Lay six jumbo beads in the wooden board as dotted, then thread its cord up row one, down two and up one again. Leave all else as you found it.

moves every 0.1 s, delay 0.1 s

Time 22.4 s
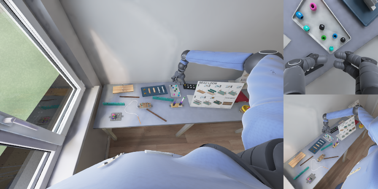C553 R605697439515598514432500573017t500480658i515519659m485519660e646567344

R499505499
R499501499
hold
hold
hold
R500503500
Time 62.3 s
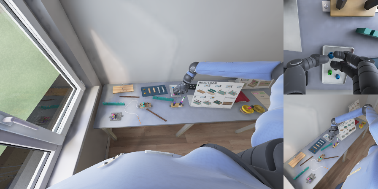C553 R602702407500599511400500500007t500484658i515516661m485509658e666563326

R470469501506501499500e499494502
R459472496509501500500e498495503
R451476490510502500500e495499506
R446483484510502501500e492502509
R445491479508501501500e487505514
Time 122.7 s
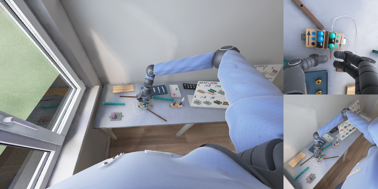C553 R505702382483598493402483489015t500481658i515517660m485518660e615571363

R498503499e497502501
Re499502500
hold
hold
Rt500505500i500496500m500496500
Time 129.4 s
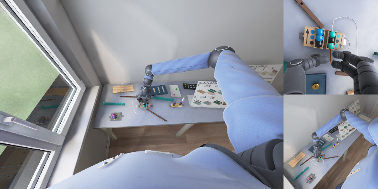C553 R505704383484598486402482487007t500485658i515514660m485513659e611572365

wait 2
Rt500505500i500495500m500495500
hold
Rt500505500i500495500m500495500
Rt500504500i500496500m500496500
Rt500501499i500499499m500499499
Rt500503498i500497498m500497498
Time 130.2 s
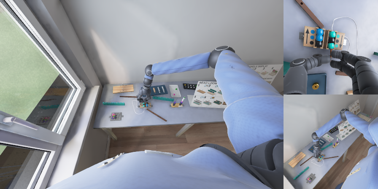C553 R505704383484598486402482487000t500490659i515509660m485509660e611572365

Rt500504497i500496498m500496498
hold
Rm500497499
R500498500502502500500t500505497i500496498m500497498
R501497503505504500500
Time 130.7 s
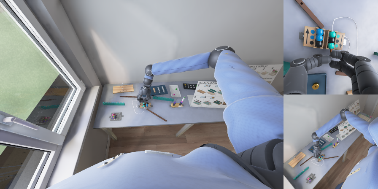C553 R505704383484598486402482487000t500490658i515508660m485507660e611572365

R502496507507506500500i500495498m500496498
R502495512508507501500
R501496517506506501500
R500498524
R496498528501499500500e490496505
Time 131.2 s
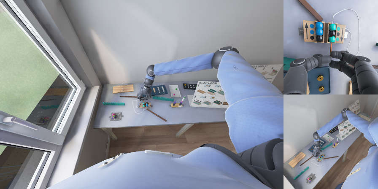C553 R506703389482598498402482495000t500490658i515508660m485507660e615572363

R492496528502496499500
R486491523504492498500
R478487514505486498500
R474485508506483497500
R472485505507482497500
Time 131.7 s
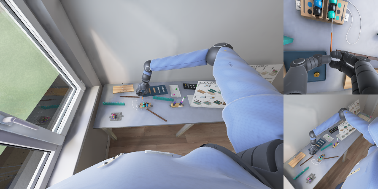C553 R500700401484599501403484483000t500490658i515508660m485507660e606568367

R473484504507482497500e472485510
R474485502507482496500e470482510
R474485502507482496500
R473486501507482497500
R475486501507482497500
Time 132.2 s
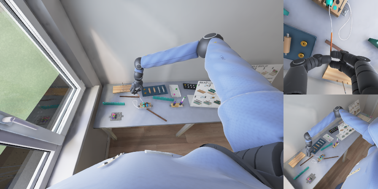C553 R486692404488599509414494450000t500490658i515508660m485507660e590558373

R476487500506482497500
R475486499506482497500
R475486499507482497500e476485504
R477488497507482497500e477486504
R478488497506482497500e478487503
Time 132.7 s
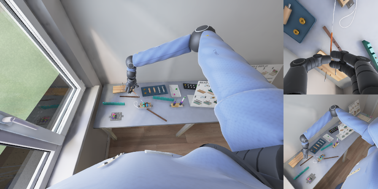C553 R473686405489598517435506424000t500490658i515508660m485507660e578551375

R479490496505482497500
R481491495505482497500
R483493494505482497500
R485494492504482497500
R487497490503481497500
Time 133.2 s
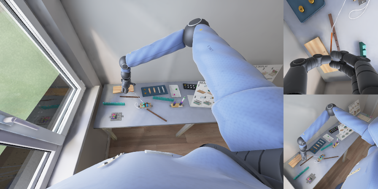C553 R463682403488597523465517408000t500490658i515508660m485507660e568545376

R489499489503481497500e488492500
R492501487502481496500
R495504485500481496500
R499508483499482496500
R503512480498482495500
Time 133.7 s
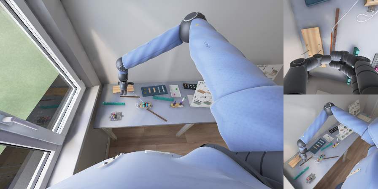C553 R458682397486597522500522402000t500490658i515508660m485507660e562540376

R507514477496482494500
R510518475494482493500
R514521474493483493500e490504500
R515522473493484493500e488505500
R516523474493485493500e496516501
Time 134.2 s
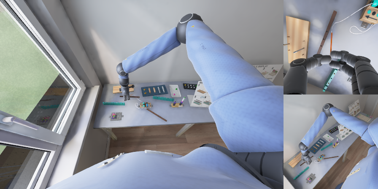C553 R463691385491599510534513407000t500490658i515508660m485507660e558541376

R514525477493486493500e501532502
R511528482495489495500
R505527490
R501520497500498499500
R500514499
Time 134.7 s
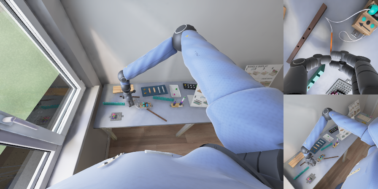C553 R470705374499600500554501416000t500490658i515508660m485507660e556552376

R499507499
hold
hold
hold
hold
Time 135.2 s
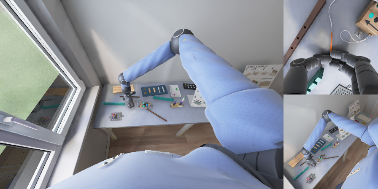C553 R470710374500600500554500416000t500490658i515508660m485507660e555556376

Rt500505497i500496498m500496497
Rt500502499i500498499m500498499
Rt500499500i500501500m500501500
Rt500498500i500502500m500502500
Rt500496500i500503500m500504500
Rt500495500i500506500m500506500
Rt500493500i500508500m500509500
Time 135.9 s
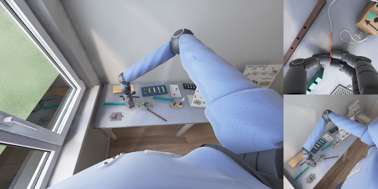C553 R470710374500600500554500416000t500487659i515510660m485509660e555556376

hold
hold
hold
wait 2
R501495500
R504492502
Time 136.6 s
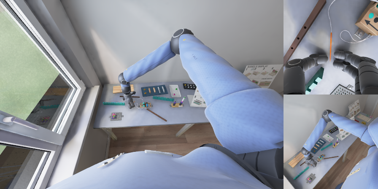C553 R470710374500600500554500416014t500482658i515517660m485517660e555556376

R511493507
R517496511500499500500e520505500
R520498513e529513499
R521500513500499500500e525510499
R516503510e516506499
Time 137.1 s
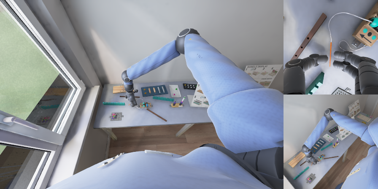C553 R477708379500600500555500416014t500481658i515517660m485517660e564556376

R509504507500499500500
R504505503
R501504501
R500502500
hold
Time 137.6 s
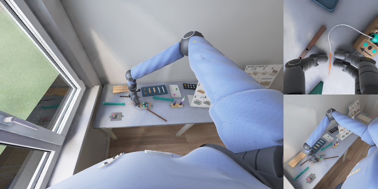C553 R481710383499600500556500417014t500481658i515517660m485517660e569558376

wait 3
R499500499
hold
R499501499
hold
hold
Rt500506501i500496501m500496501
hold
Rt500505500i500495500m500496500
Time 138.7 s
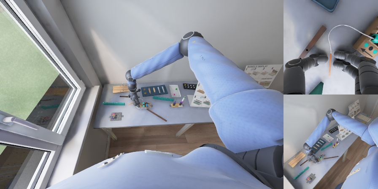C553 R481711383500600500556500417012t500483658i515517660m485517660e568559376

Rt500504500i500495500m500495500
R500500499t500503500i500495500m500495500
Rt500503500i500495500
Rt500503500i500495500m500495500
Rt500504500i500495500m500495500
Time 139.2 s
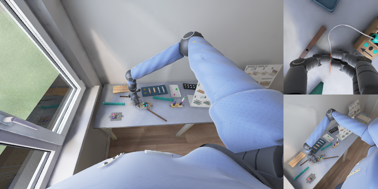C553 R481711383499600500556500417000t500490658i515509660m485510660e568558376

Rt500499500i500500501m500500501
R499501499t500502499i500498499m500498499
Rt500504497i500496498m500496498
hold
hold
